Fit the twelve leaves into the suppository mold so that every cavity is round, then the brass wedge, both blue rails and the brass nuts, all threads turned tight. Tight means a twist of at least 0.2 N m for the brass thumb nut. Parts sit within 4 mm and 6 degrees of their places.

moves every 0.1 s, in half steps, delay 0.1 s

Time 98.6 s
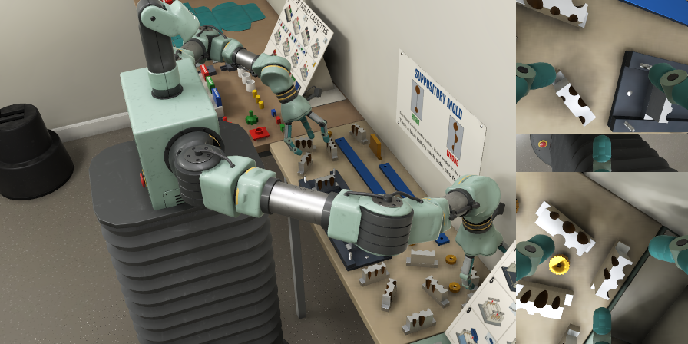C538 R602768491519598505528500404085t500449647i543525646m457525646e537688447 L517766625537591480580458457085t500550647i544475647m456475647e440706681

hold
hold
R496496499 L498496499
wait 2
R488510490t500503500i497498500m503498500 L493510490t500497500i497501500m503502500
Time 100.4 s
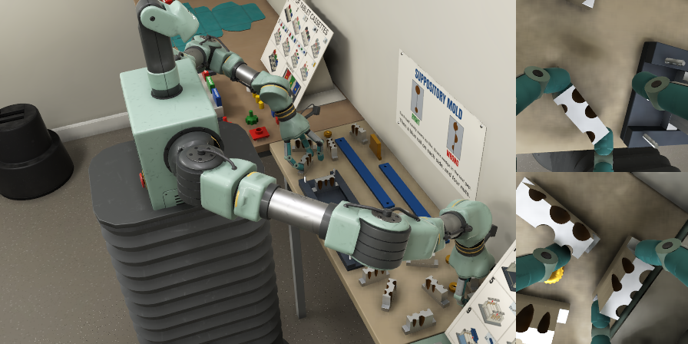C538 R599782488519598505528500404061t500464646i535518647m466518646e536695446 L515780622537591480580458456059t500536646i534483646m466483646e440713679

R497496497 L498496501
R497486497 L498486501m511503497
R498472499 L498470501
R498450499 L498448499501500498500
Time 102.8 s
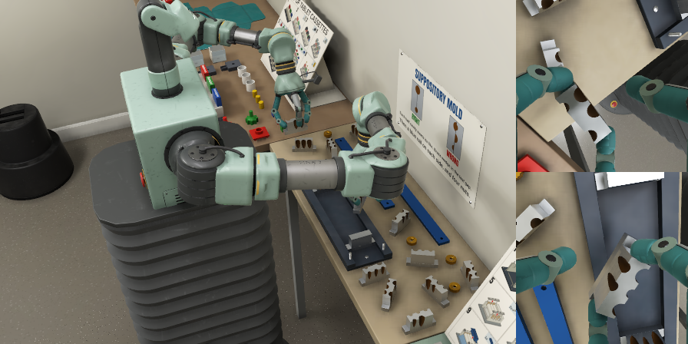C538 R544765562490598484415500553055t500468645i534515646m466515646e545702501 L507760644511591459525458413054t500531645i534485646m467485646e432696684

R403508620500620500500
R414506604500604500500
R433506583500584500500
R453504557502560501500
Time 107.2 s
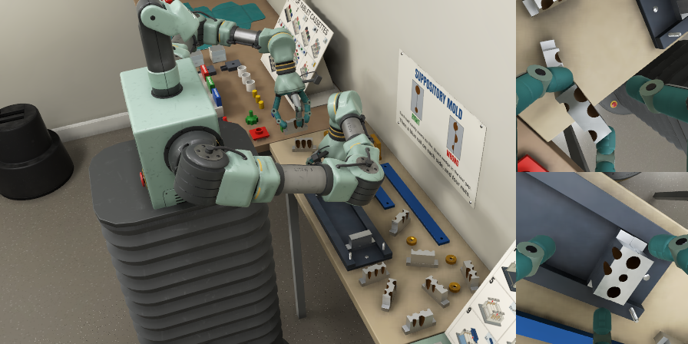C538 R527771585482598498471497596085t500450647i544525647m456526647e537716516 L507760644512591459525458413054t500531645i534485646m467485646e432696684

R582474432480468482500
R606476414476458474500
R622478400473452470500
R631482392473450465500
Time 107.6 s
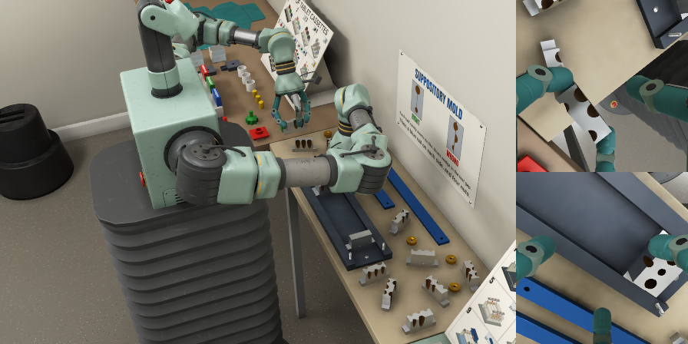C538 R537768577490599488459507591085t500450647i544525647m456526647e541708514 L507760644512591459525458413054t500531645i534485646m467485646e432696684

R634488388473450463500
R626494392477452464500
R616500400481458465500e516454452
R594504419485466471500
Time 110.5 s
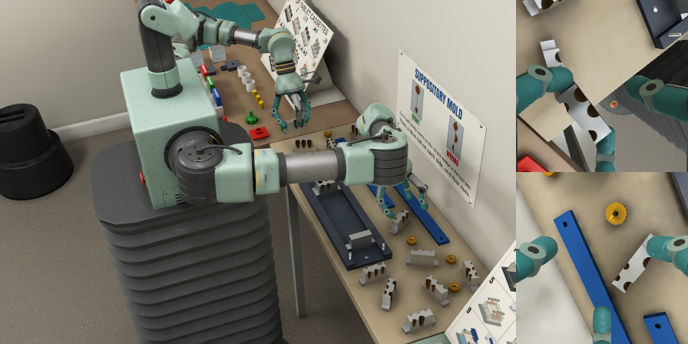C538 R573770549531591472433542561079t500452647i541524647m459524647e546693499 L507760644512591459525458413054t500531645i534485646m467485646e432696684

R497558497t500501500i499500500m501500500
R497552497t500504500i497498500m503498500
R499538498t500511500i490494500m510494500
R499524498t500512500
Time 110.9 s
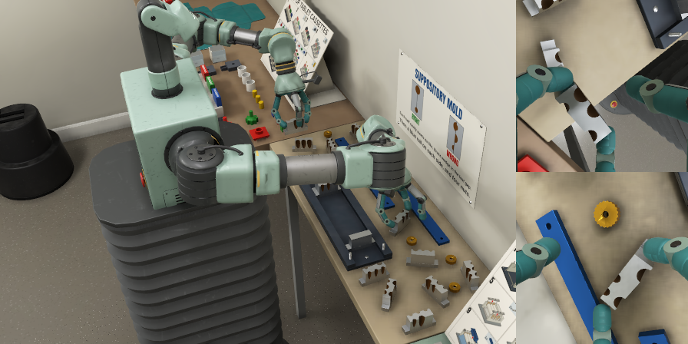C538 R573778549531591472433542561071t500457647i538522647m462522647e545698501 L507760644512591459525458413054t500531645i534485646m467485646e432696684

R499512498t500508500i493496500m507496500
Rt500501499i496498499m504499499
R497502497t500502498i492497497m508497497
Rt500505498i487494496m512495496
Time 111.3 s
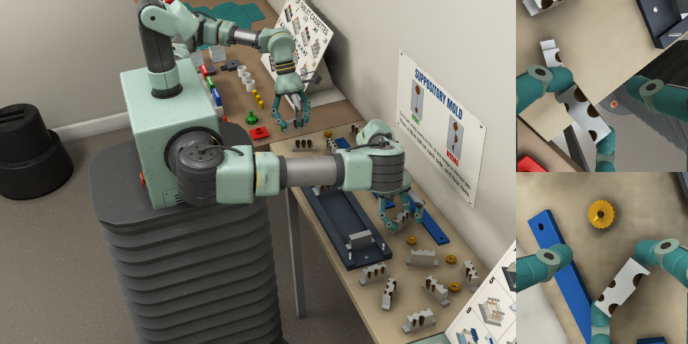C538 R572780549531591472433542561060t500464646i534518647m466518647e545699501 L507760644512591459525458413054t500531645i534485646m467485646e432696684

hold
R496496499i488496497
R496484499
R496468499
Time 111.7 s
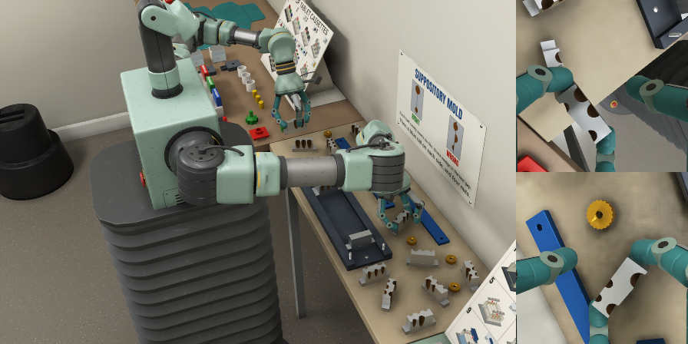C538 R572780549531591472433542561054t500469645i533515646m466516646e545699501 L507760644511591459525458413054t500531645i534485646m467485646e432696684

R498448499
R496432499500498500500
R490420506500486500500
R480418513500470500500
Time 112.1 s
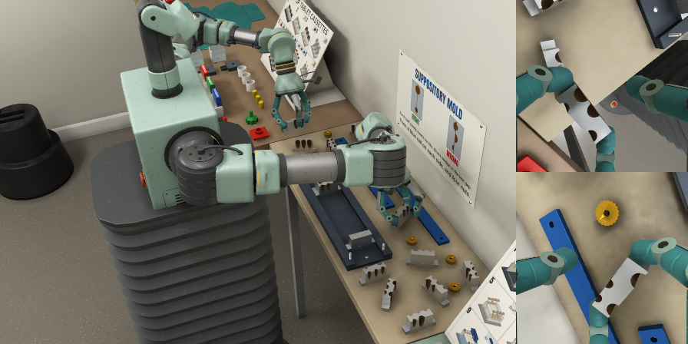C538 R572773549532591472432542560054t500469645i533515646m466516646e546695500 L507760644512591459525458413054t500531645i534485646m467485646e432696684

R462434524500444500500
R444454536500420500500
R429472546500398500500
R420480554500382500500
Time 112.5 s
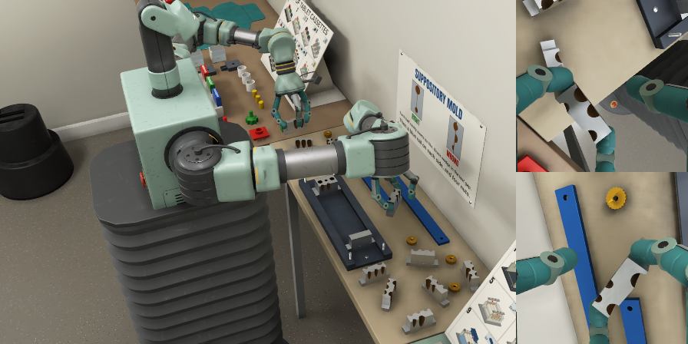C538 R567764554538591482418542538054t500469645i533515646m466516646e547687498 L507760644512591459525458413054t500531645i534485646m467485646e432696684

R417486559500372500500
R414488561500368500500
R414492563500366500500
R414494563500366500500e501492482
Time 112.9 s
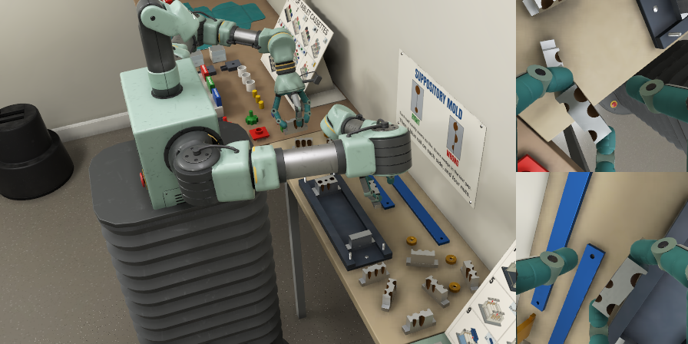C538 R553762565540591513414542472054t500469645i533515646m466516646e547684494 L507760644512591459525458413054t500531645i534485646m467485646e432696684

R414498563500366500500e500490492
R415500563500366500500
R415502565502366501500
R417506566502368501500
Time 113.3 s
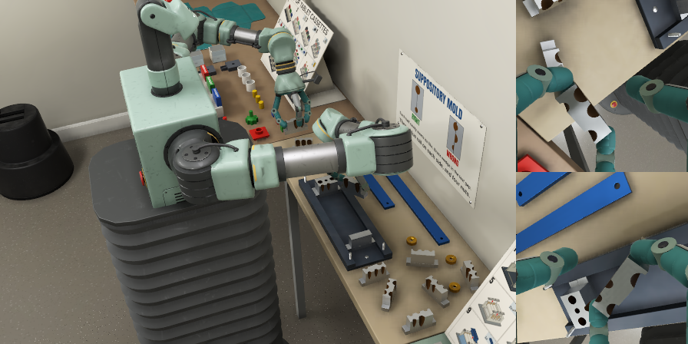C538 R542762575525591533447542426054t500469645i533515646m466516646e547682493 L507760644512591459525458413054t500531645i534485646m467485646e432695683

R422510563501374502500
R429508559502384501500
R445506549504406501500
R457504535504428501500
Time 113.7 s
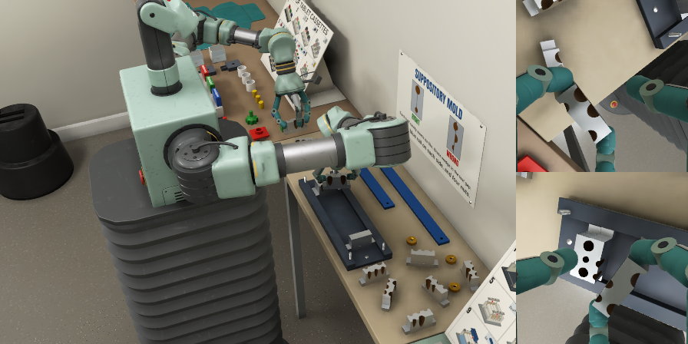C538 R529764585499591541502541409054t500469645i533515646m466516646e547681498 L507760644512591459525458413054t500531645i534485646m467485646e432695683

R473502521502456501500
R483500510502476501500
hold
hold
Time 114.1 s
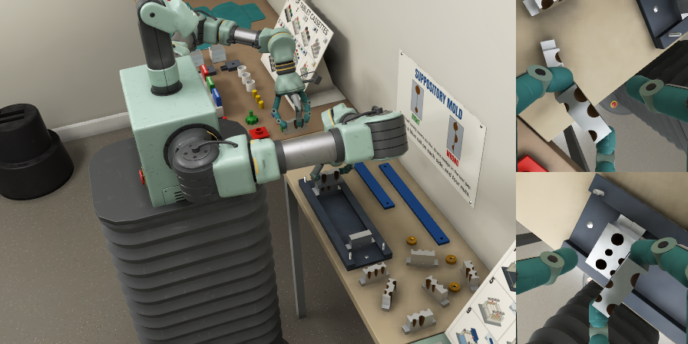C538 R525765589489591541525542413054t500469645i533515646m466516646e546681503 L507760644512591459525458413054t500531645i534485646m467485646e432695683

hold
hold
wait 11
R501506496
R504518495502500501500
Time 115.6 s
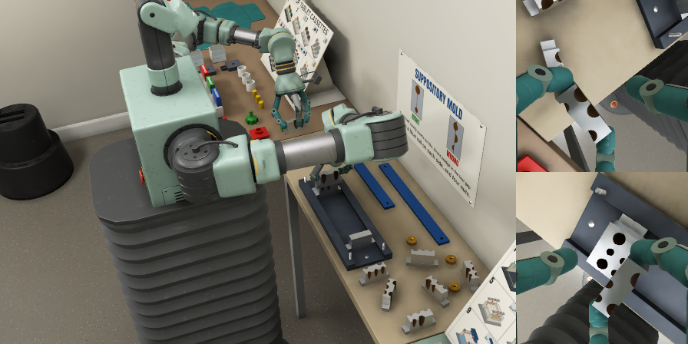C538 R525765589488590541525543413054t500469645i533515646m466516646e546681503 L507760644512591459525458413054t500531645i534485646m467485646e432695683

R504532495
R502542494
R499544496
R497542495
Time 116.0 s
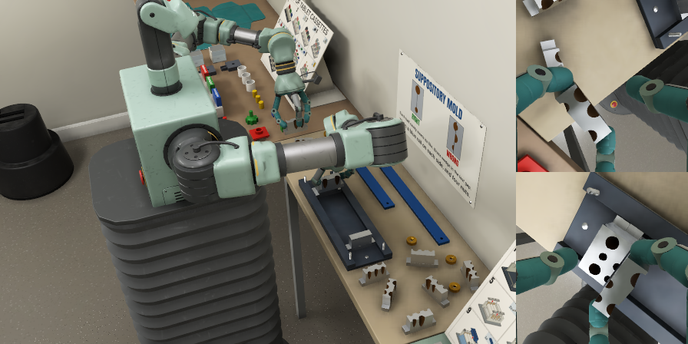C538 R525770589488590542525543413054t500469645i533515646m466516646e546684503 L507760644512591459525458413054t500531645i534485646m467485646e432695683

R497534497
R496528499
R498520501
R497512503
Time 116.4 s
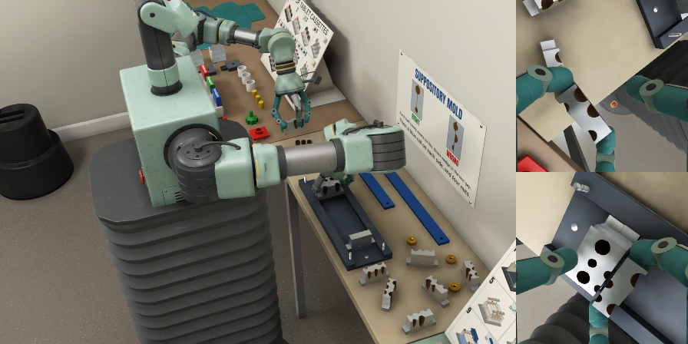C538 R525776589488590542525543413054t500469645i533515646m466516646e546690503 L507760644512591459525458413054t500531645i534485646m467485646e432695683

R497506503
R497502503i489497497
Rt500496501i493500499m507500499
R498500499t500489501i502505500m499505500
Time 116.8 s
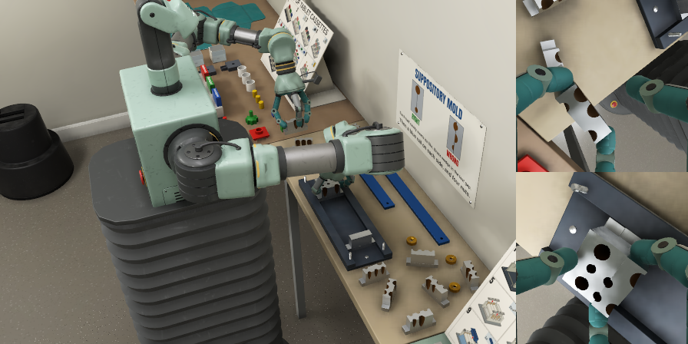C538 R525778590488590542525543413054t500469645i533515646m466516646e545691504 L507760644512591459525458413054t500531645i534485646m467485646e432695683

Rt500484502i508508501m493508501
Rt500486501i508508500m492508500
Rt500492501i507506501m493507501
R497494495i503503500m497502500
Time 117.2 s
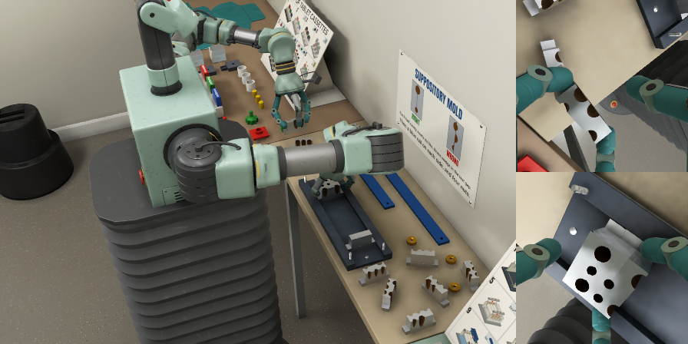C538 R525778590488590542525543413076t500454646i540522647m460523646e545691505 L507760644512591459525458413054t500531645i534485646m467485646e432695683

R497482495t500497500i503502500m497502500
R498468493500498500500
R504452480500494500500
R509444461500490500500
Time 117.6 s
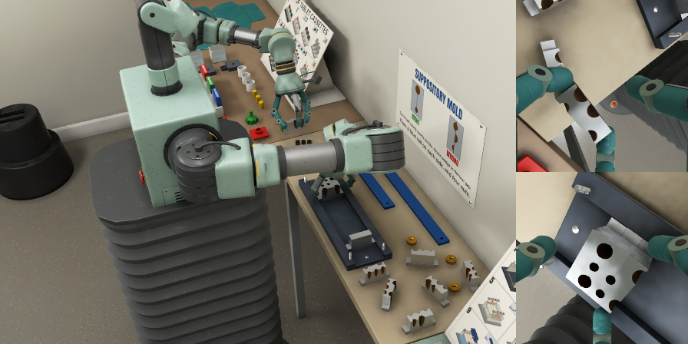C538 R525775589488590541525543413084t500450647i543525647m457525646e546690504 L507760644512591459525458413054t500531645i534485646m467485646e432695683

R525450428500482500500
R540462397500474500500
R554474368500466500500
R564480350500460500500
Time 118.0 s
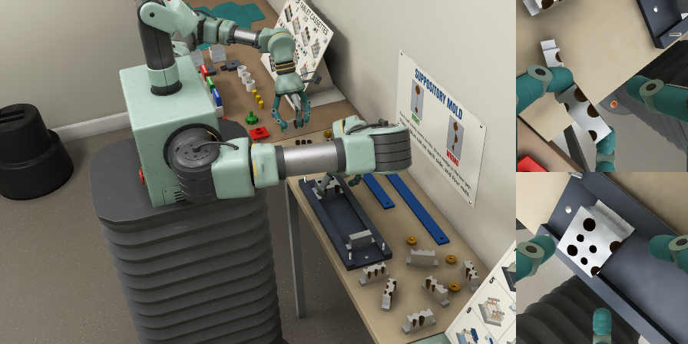C538 R530768576483590540535543417085t500450647i543525647m456526646e547683490 L507760644512591459525458413054t500531645i534485646m467485646e432695683

R570484341500456500500
R571486337500454500500
R564490335500454500500
R552492332500454500500
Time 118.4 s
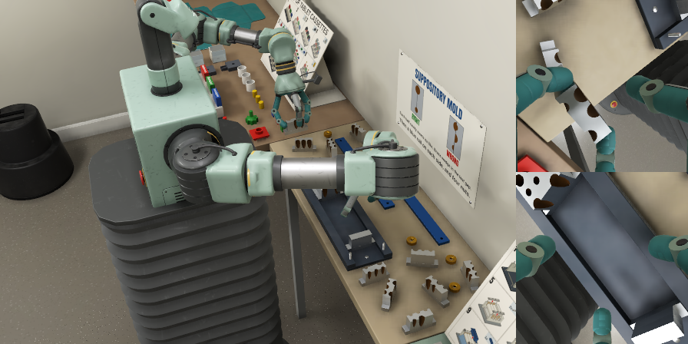C538 R541766552475590535553543427085t500450647i543525647m456526646e545681469 L507760644512591459525458413054t500531645i534485646m467485646e432695683

R533496324500454500500e467488391
R520496321498454499500e462488393
R510498318498454499500e458486399
R508496319498454499500e456488406
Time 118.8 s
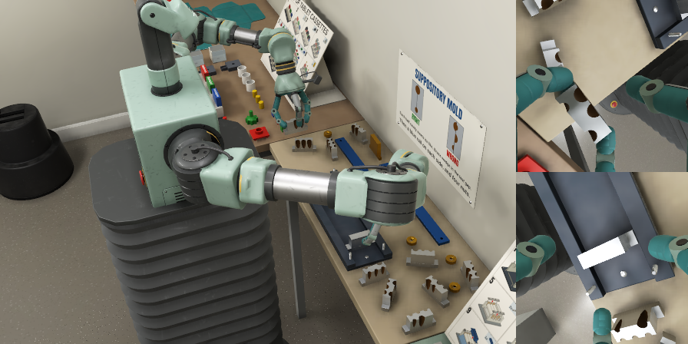C538 R546766529469591529567542439085t500450647i543525647m456526646e541680456 L507760644512591459525458413054t500531645i534485646m467485646e432695683

R508498327498458499500
R510498343500460500500e457502425
R510500372500468500500e466508445
R507498402498474501500e477508464
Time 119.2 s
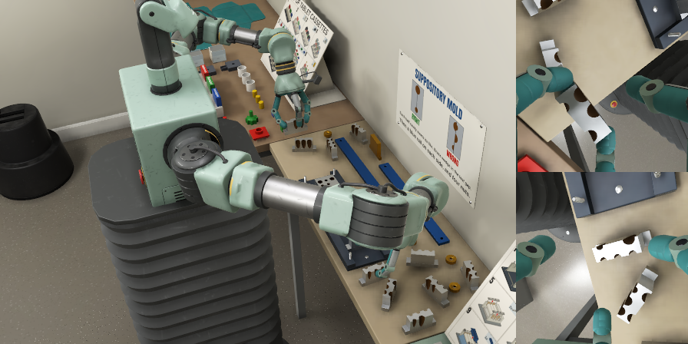C538 R547766503464591521579542455085t500450647i543525647m456526646e534678441 L507760643511591459525458413054t500531645i534485646m467485646e432694683

R504498441e490502485
hold
R499498487
hold
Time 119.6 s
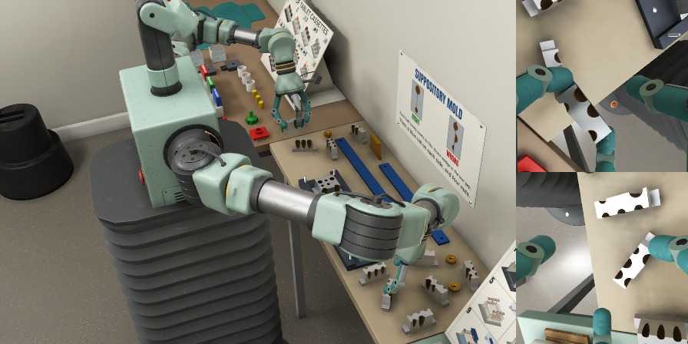C538 R548766493462591517582542462085t500450647i543525647m456526646e530679436 L507760643512591459525458413054t500531645i534485646m467485646e432695683

hold
hold
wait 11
R498510501502500499500t500503500i497498500m503498500
R495526503t500504500i495497500m505497500
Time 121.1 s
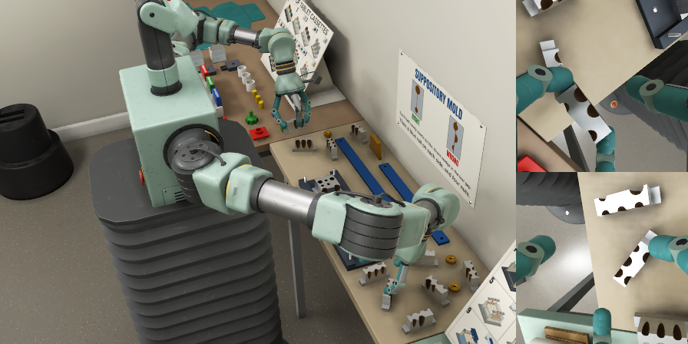C538 R548766493462591517582542462084t500450647i543525647m456525646e530679436 L507760644512591459525458413054t500531645i534485646m467485646e432695683

R495546503502498499500t500503500i498498500m503498500
R495558503t500504500i496497500m505497500
R498560501t500500501i501500500m500500501
R498554499t500504500i496498500m503498500
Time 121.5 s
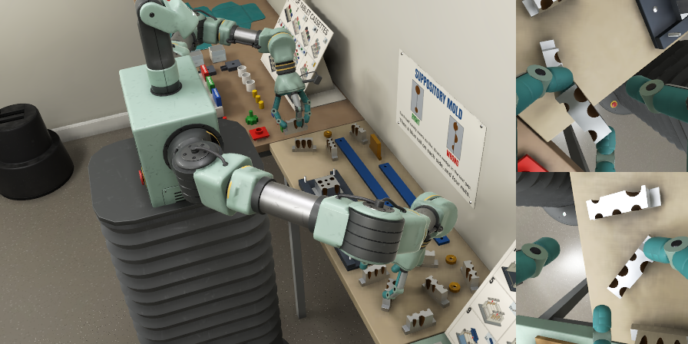C538 R548774494462591517583542463075t500454647i539522647m461523646e531684437 L507760644512591459525458413054t500531645i534485646m467485646e432695683

R498540499t500511500i490495500m509494500
R498526499t500512500i489494500m510494500
R498514499t500508500i494497500m507496500
Rt500500499i497499499m504499499
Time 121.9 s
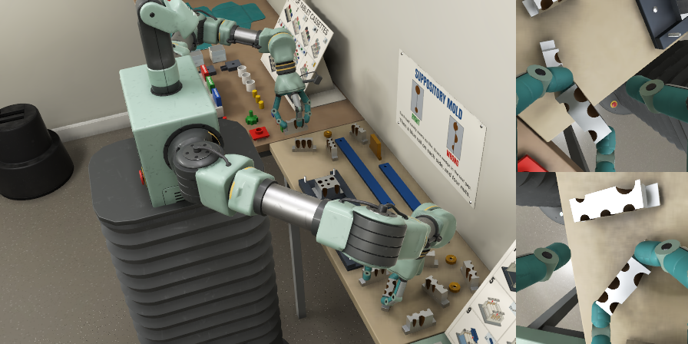C538 R548779494462591517583542463060t500464647i534518647m465518647e532687438 L507760643512591459525458413054t500531645i534485646m467485646e432695683

R499502498t500502498i492497497m508497497
Rt500505497i488495496m512495496
Rt500506498m512495497
R499496498
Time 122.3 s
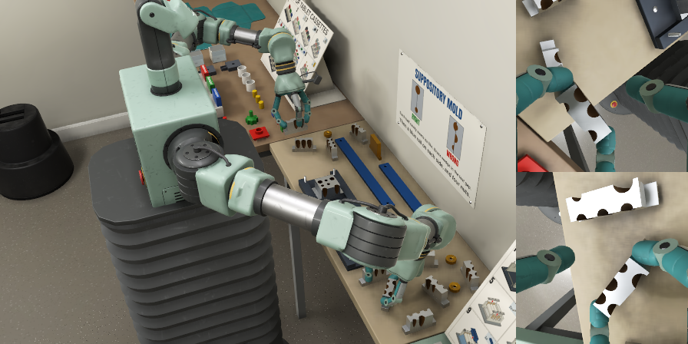C538 R548780494462591517583542463055t500468645i533516646m466516646e532687439 L507760644512591459525458413054t500531645i534485646m467485646e432695683

R498484499t500501500
R498470499
R498450499
R498434499500502500500
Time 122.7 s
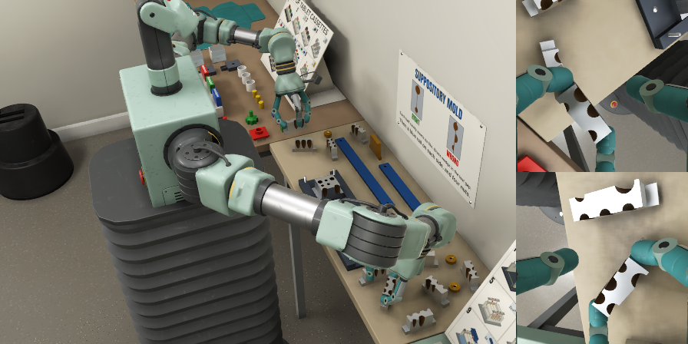C538 R548778494462591517583542463054t500470644i533516646m466515646e532686438 L507760643511591459525458413054t500531645i534485646m467485646e432695683

R496422507500514500500
R493420519500530500500
R487436538500556500500
R483458553502580501500e479490473
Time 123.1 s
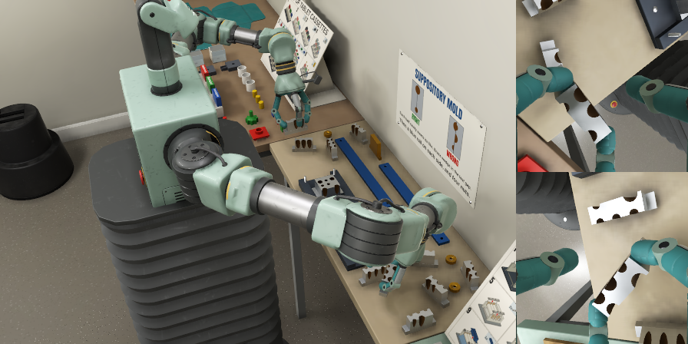C538 R548767495464591521580542456054t500470644i533516646m466515646e530681435 L507760644512591459525458413054t500531645i534485646m467485646e432695683

R479476565502594501500e479500473
R480484569502602501500
R480486571502602501500
R482488570502598501500
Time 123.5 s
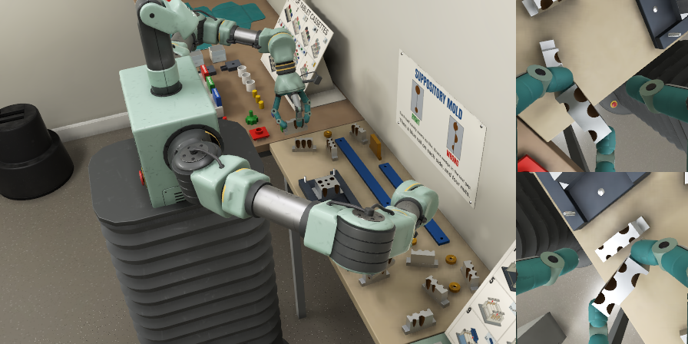C538 R546763507480591536546541421053t500470644i533516646m466515646e525680429 L507760643512591459525458413054t500531645i534485646m467485646e432695683

R481488567504596501500e496528493
R483490566504592501500e501534502 Le504504499
R485490566504592501500
R487490567502592501500
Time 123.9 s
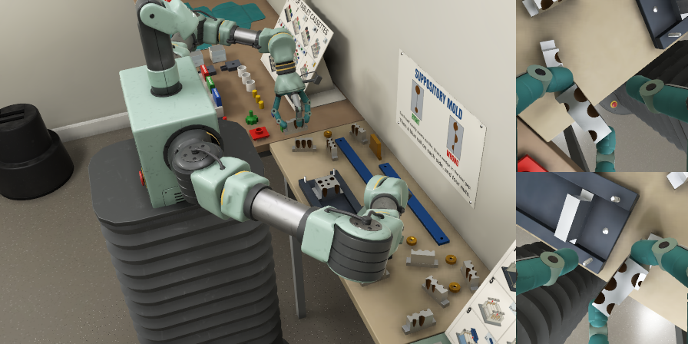C538 R544763517499591542504542409053t500470644i533516646m466515646e525684429 L507760644512591459525458413054t500531645i534485646m467485646e432695683

R489492570502594501500
R489492574502600501500
R490492580502606499500
R486492587502614499500
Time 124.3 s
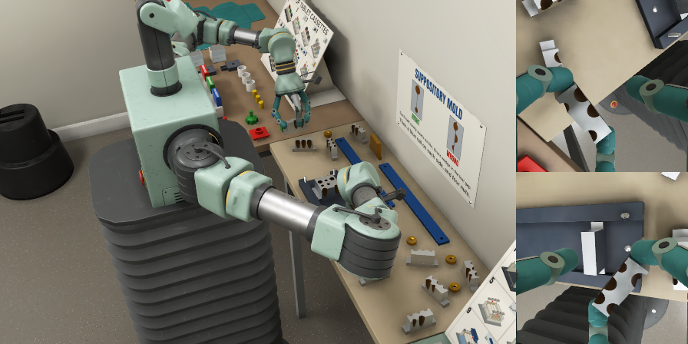C538 R543762526516591538465541416053t500470644i533515646m466515646e529688435 L507760643512591459525458413054t500531645i534485646m467485646e432695683

R481494595502624499500e582542679
R472494598504632499500e580516722
R463496600503636497500e570490751
R459498599503636497500e545466765
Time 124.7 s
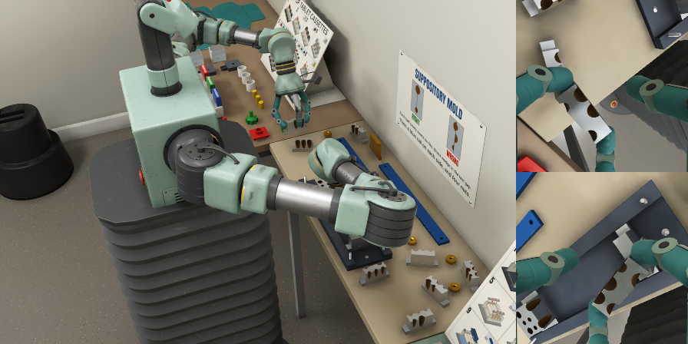C538 R540762542537591518418541460053t500470644i533515646m466515646e544694468 L507760644511591459525458413054t500531645i534485646m467485646e432695683

R458498596501636496500e516448765
R461500595501636498500e491442745
R465502594501636498500e473466711
R469504595501636498500e460504676 Le506504500
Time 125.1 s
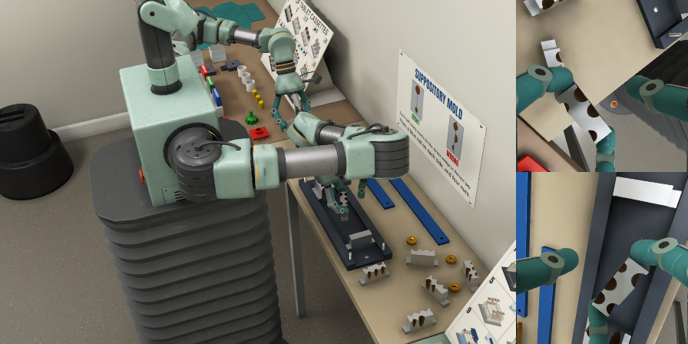C538 R535763556541591489412542523053t500470644i533515646m466515646e545686506 L507760644512591459525458413054t500531645i534485646m467485646e432695683

R471504596500636500500
R472502592500628500500
R476504585502618501500
R479506567502596501500
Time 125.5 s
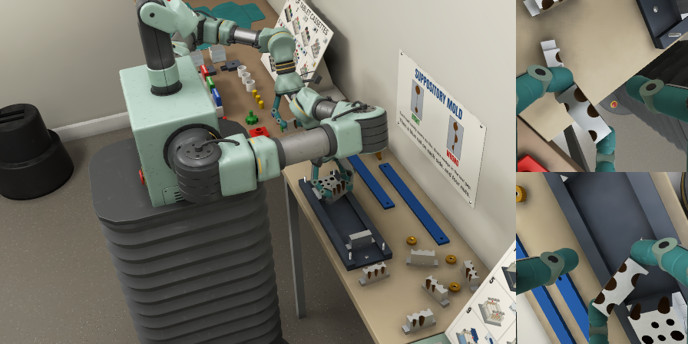C538 R531764568528590468442543570053t500470644i533515646m466515646e540689522 L507760644512591459525458413054t500531645i534485646m467485646e432695683

R486504550502574501500
R489502530500546500500
hold
hold
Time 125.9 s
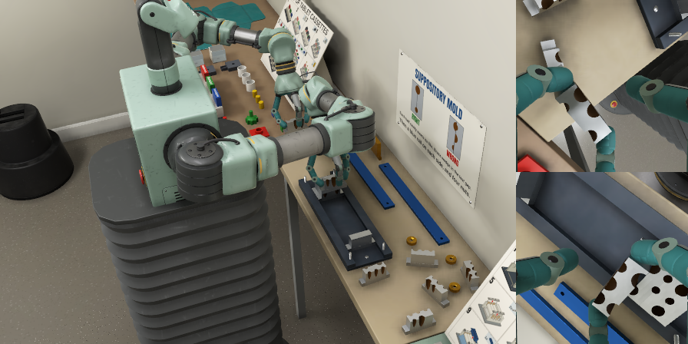C538 R529765576513591460473542586053t500470644i533515646m466515646e535695532 L507760644511591459525458413054t500531645i534485646m467485646e432695683

hold
hold
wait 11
R499508498506502502500
R499522498508502502500
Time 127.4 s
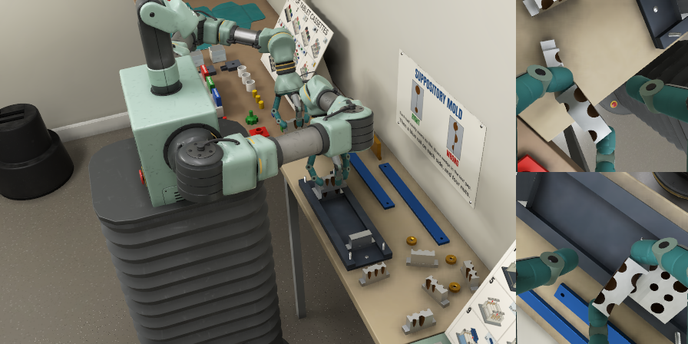C538 R528765577512591459475542587053t500470644i533515646m466515646e535695533 L507760644512591459525458413054t500531645i534485646m467485646e432695683

R499536498
R499544498506500502500
R499544498
R499542498
